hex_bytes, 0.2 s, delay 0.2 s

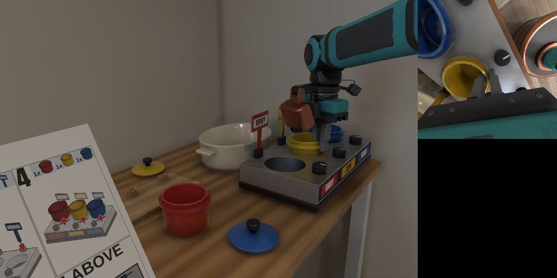R 268 285 777, 0 100 0, 49 0 -87, 12. Camera 380, -1 31 95, 100 4 0

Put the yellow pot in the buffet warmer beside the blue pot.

8017F87ED82F8047FFFFF
